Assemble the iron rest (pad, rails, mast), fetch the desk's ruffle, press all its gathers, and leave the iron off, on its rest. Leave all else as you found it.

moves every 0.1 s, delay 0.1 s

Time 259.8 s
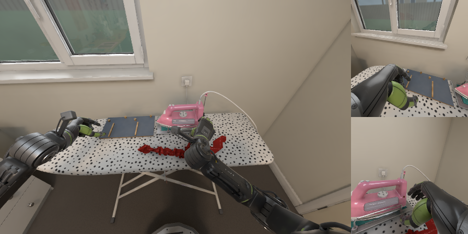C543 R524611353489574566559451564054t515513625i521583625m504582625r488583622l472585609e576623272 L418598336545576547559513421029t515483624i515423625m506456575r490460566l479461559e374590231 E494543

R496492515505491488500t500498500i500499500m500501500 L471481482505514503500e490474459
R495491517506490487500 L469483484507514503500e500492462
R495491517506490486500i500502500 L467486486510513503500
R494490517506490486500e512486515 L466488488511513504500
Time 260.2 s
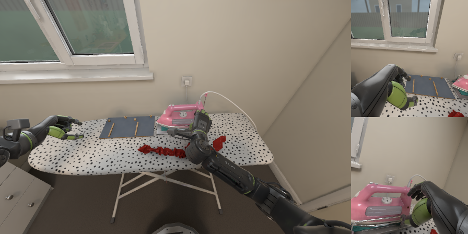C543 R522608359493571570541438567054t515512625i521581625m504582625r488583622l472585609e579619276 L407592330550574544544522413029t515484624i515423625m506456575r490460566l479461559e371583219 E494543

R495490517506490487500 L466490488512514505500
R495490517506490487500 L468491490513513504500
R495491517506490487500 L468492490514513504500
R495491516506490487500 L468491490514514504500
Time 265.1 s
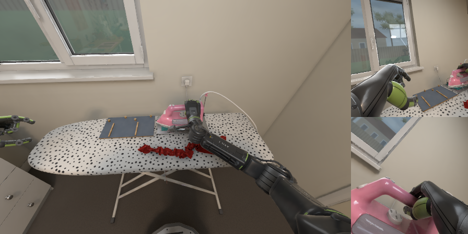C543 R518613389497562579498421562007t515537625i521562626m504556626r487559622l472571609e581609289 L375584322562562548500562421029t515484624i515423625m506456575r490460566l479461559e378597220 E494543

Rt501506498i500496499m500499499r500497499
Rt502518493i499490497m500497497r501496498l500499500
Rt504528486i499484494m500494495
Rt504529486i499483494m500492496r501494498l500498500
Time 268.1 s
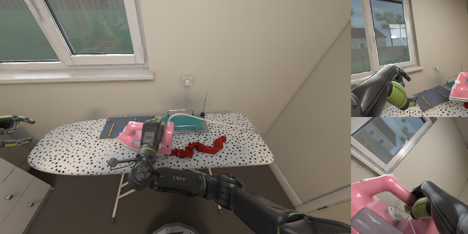C543 R478603343510561579502421561000t516541623i520557624m504551624r488555621l473566609e545618284 L375584322562562548500561421029t515484624i515423625m506456575r490460566l479461559e379597220 E494543

hold
R501506497499500498500
R501516497499500496500
R501523497499501496500
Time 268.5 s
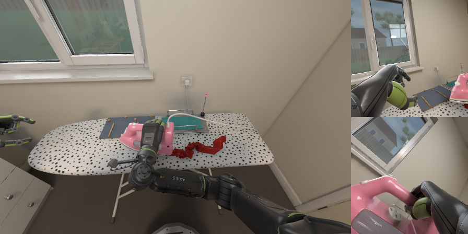C543 R478607343512561578500421562000t515541623i520557624m504551624r488555621l473567609e546619283 L375584322562562548500561421029t515484624i515423625m506456575r490460566l479461559e379597220 E494543

R501522498499501497500m500499500l500498499
R501518498e502502497
R501513497500500499500
R501505498
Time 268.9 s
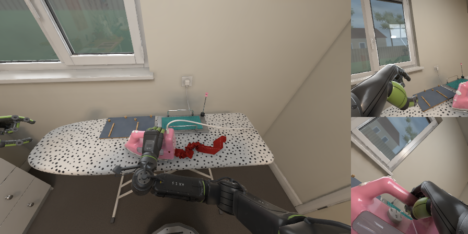C543 R478616343515561578498421562000t515541623i520558624m504551624r488555621l473566609e547621281 L375584322562562548500561421029t515484624i515423625m506456575r490460566l479461559e379597220 E494543

hold
R501498499499500500500
hold
R501498498
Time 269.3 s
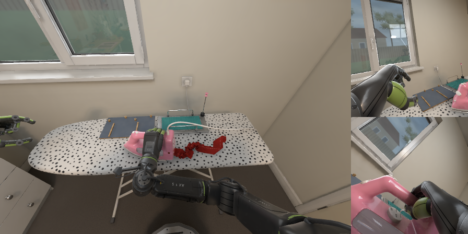C543 R478617343515561578498422562000t515542623i520558624m504551624r488555621l473566609e547621281 L375584322562562548500562421029t515484624i515423625m506456575r490460566l479461559e379597220 E494543

Rt501524490i500488496r500498499l499499500
R502499499499500500500t501522490i500489496
R502500500498500500500t501521491i500490496r499499500
R501500500t500520492
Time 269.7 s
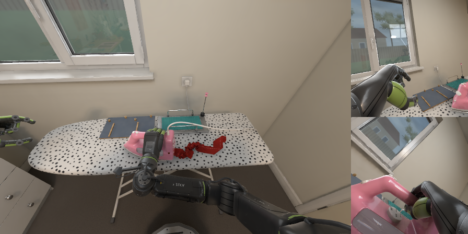C543 R478617343514562577498422563000t515542623i521558624m504551624r488555621l472566609e547621281 L375584322562562548500562421029t515484624i515423625m506456575r490460566l479461559e379597220 E494543

R501500500498500500500i500490497m500499500l500498500
R501500501498500500500t500518492r500498499
Rm500499499
R500500500499500499500t500517493
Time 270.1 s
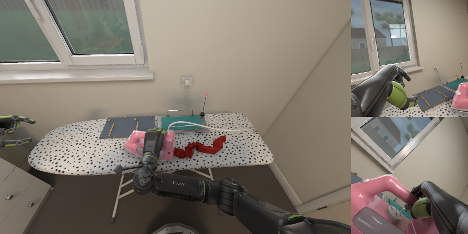C543 R478618344514564576499424565000t515543622i521559624m504552625r487555621l472566609e547621281 L375584322562562548500562421029t515484624i515423625m506456575r490460566l479461559e379597220 E494543

Rt499516494
Rl501498500
hold
hold
R501500499
hold
R501499499
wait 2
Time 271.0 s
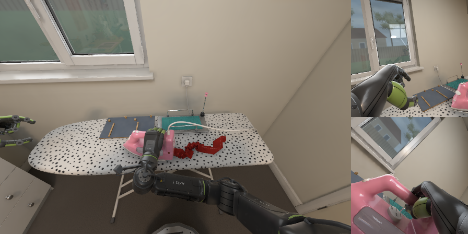C543 R478618344514564575498424565000t515543623i521559625m504552624r487555621l472566609e547621281 L375584322562562548500562421029t515484624i515423625m506456575r490460566l479461559e378597220 E494543

hold
hold
hold
hold
hold
hold
Rt499515494m500499500l501497499
hold
hold
hold
hold
hold
hold
R501498499
hold
R501499499
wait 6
Rt499514495
hold
hold
R502491500500500501500
R504480500501499501500t500520492i499486495m500498499
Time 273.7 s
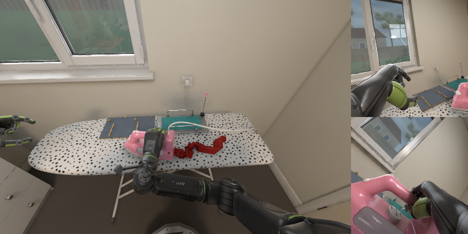C543 R478618344514564575498424565000t515542623i521559625m504552624r487555621l472566609e547621281 L375584322562562548500562421029t515484624i515423625m506456575r490460566l479461559e379597220 E494543

R508467500502498502500t501523490
R514461498502497503500t501525489i499489496l501498500
R528469496501495503500t502525489e528496508
R542483495501494501500e547498503
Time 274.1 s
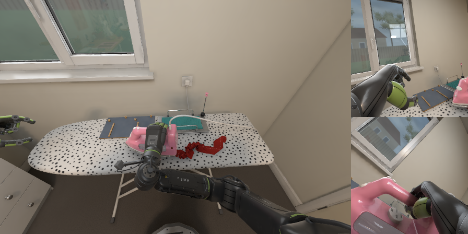C543 R482606343509564577498423564000t514541623i521557624m504551624r487554621l473566609e554619283 L375584322562562548500561421029t515484624i515423625m506456575r490460566l479461559e379597220 E494543

R549493496501493500500t502523490l500498499e559497497
R549498496500493501500e561494492
R537506496500494501500e548494489
R522515496e532497488
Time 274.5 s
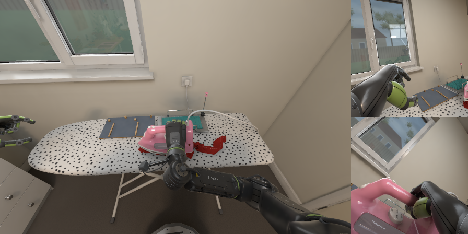C543 R501605342501563577492423563000t513541623i521557624m504551624r487554620l472566608e578617280 L375584322562562548500561421029t515484624i515423625m506456575r490460566l479461559e378597220 E494543

R510520497500499500500
R504519498
R502517498
R501511498t504523490
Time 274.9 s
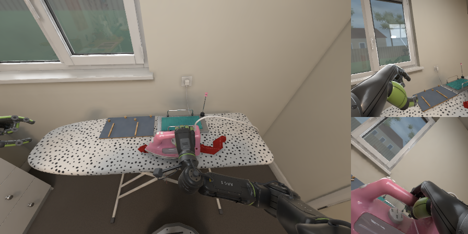C543 R505615342499563578490423563000t514541623i521557624m504551624r487554620l472566608e583618275 L375584322562562548500561421029t515484624i515423625m506456575r490460566l479461559e378597220 E494543

R502505498
hold
R501500499t503521491i499487495
L501499499
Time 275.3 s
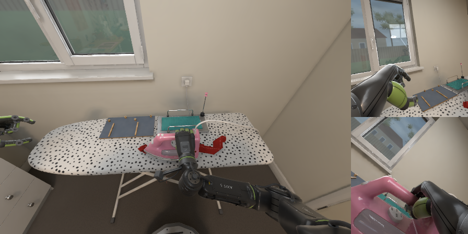C543 R505617342499563578491423563000t515542623i521558624m504551624r487554620l472566608e583618275 L375584322562562548500562421029t515484624i515423625m506456575r490460566l479461559e378597220 E494543

hold
Rt502520492
R501500499499500500500t502518493i500488496
R501500500498500500500t502517494m500499500
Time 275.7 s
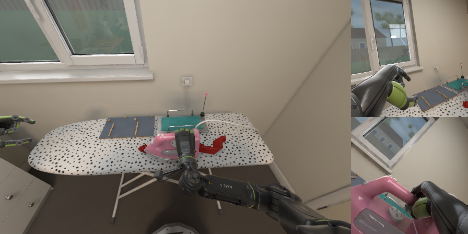C543 R505617342499563577491423563000t515543623i521558624m504551624r487554620l472566608e583618275 L375584322562562548500562421029t515484624i515423625m506456575r490460566l479461559e378597220 E494543

R501499501498500500500t502516494i500489497
R500499501498500500500
R500499501498500499500m500499500r501500500l500499500
R500499501498500499500
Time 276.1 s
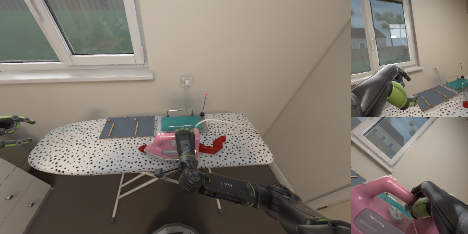C543 R505617343499566575491425565000t515542623i521559625m504552624r487554620l472566608e583618275 L375584322562562548500561421029t515484624i515423625m506456575r490460566l479461559e378597220 E494543

Rt501515494i499488496
R501499499
hold
Rm501499499
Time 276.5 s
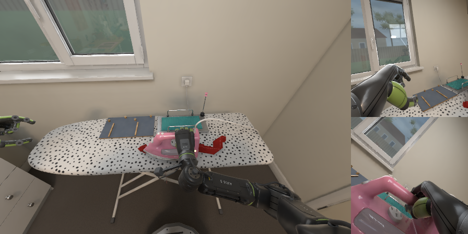C543 R505618343499567574490426567000t515542623i521559625m504552625r488555621l472566609e583618276 L375584322562562548500562421029t515484624i515423625m506456575r490460566l479461559e378597220 E494543

R501500498
hold
R500499499
hold
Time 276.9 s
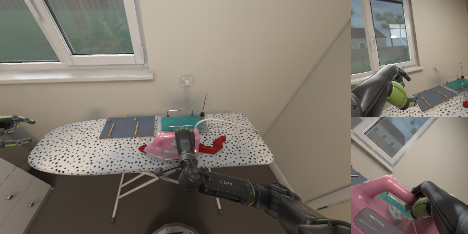C543 R505618343499567574491426567000t515542623i521559625m505552624r488555621l472566609e583618276 L375584322562562548500562421029t515484624i515423625m506456575r490460566l479461559e378597220 E494543

hold
hold
hold
hold
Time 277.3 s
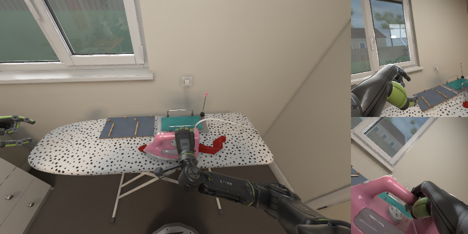C543 R505618343499567574491426567000t515542623i521559625m505552624r488555621l472566609e583618276 L375584322562562548500562421029t515484624i515423625m506456575r490460566l479461559e378597220 E494543

hold
hold
hold
hold
Rt501514495l501498500
hold
hold
hold
hold
hold
Rr499500500
R501498499
hold
R501499499
Rr501499500
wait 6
R502490498t502518493i499486495r500498499l501498500
R504480498501500501500t503520491i499485494m500498499r500497499
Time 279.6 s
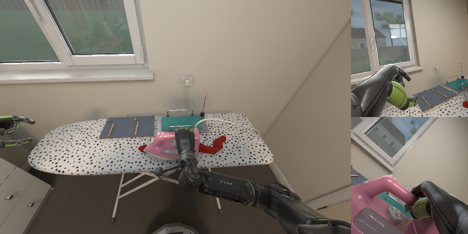C543 R506618343499567574490426567000t515542623i521559625m505552624r488555621l472566609e583618276 L375584322562562548500562421029t515484624i515423625m506456575r490460566l479461559e378597220 E494543

R508467500502499502500t503522490
R515461499502498503500t503524490i499488496
R529469499501498502500t503523490l501498499e529483503
R541484500500498501500e545477493
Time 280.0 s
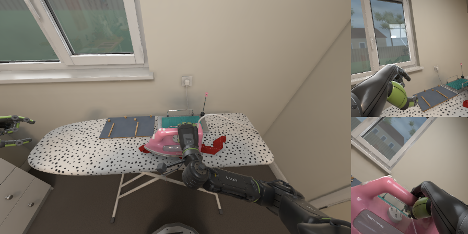C543 R510606343496566575491425566000t516541623i521557624m505551624r488553621l473565609e590614277 L375584322562562548500561421029t515484624i515423625m506456575r490460566l479461559e379597220 E494543

R549494501500498500500e552472484
R549498501e551469480
R537506501500499500500e536476480
R522514500e521487483
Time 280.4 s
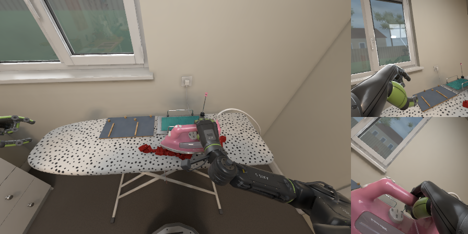C543 R529605344494566575489425566000t515541623i521558624m505551624r488553620l473564608e609602268 L375584322562562548500561421029t515484624i515423625m506456575r490460566l479461559e378597220 E494543

R510520499e508498488
R504521498t504522491i500487495m499500500l499500500e502503492
R502516498e500504495
R501511498e499504497
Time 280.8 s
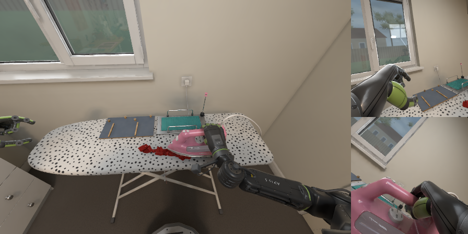C543 R533615344494566575489425565000t515541623i521558624m504551624r488553620l473564608e611602264 L374584322562562548500561421029t515484624i515423625m506456575r490460566l479461559e378597220 E494543

R501505498m501496498r500498499l500499500e499502498
R501501498500500500500e500500499
hold
hold
